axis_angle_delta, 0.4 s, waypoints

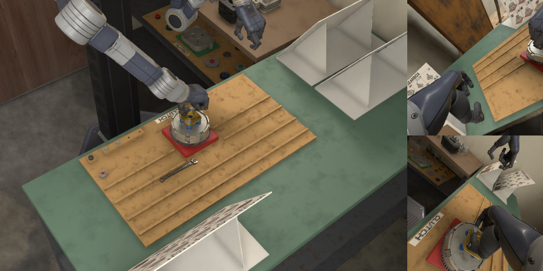R 427 -12 108, 0 4 -100, -5 100 4, 9, tips 18 30 106, 18 64 108, 6 44 74, -10 40 66, -21 40 59. L 363 259 202, 0 0 -100, -100 0 0, 24, tips 16 -20 106, 16 -74 108, 6 -44 74, -10 -40 66, -22 -39 59. Base. Camera 1306 -699 1303, -49 42 -76, 61 79 3

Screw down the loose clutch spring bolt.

right position: -0.2 0.1 0.0; rotation: -0.01 0.00 1.00 39.7; gripper: 0.9; thumb: 0.0 0.1 0.1; index: 0.1 0.0 0.0; middle: 0.0 0.0 0.0; ring: 0.0 0.0 -0.1; little: 0.0 0.0 0.0
left position: 0.1 0.0 0.0; rotation: 0.96 -0.17 0.20 0.1; gripper: 2.5; thumb: 0.0 0.1 0.1; index: 0.0 0.0 0.0; middle: 0.0 0.0 0.0; ring: 0.0 0.0 0.0; little: 0.0 0.0 0.0
base: 0.0 0.0 0.0
